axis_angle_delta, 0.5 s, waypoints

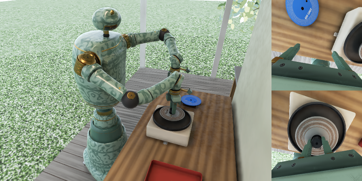R 530 -66 151, 0 0 -100, 48 -88 0, 32. L 477 181 173, 0 0 -100, 0 -100 0, 110. Base. Camera 682 -1038 837, -33 80 -50, 93 37 0

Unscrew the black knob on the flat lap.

right position: -0.1 -0.1 0.2; rotation: 0.01 0.00 1.00 51.6; gripper: 0.0
left position: -0.1 0.0 0.0; rotation: 0.25 -0.97 0.01 0.1
base: 0.0 0.0 0.0
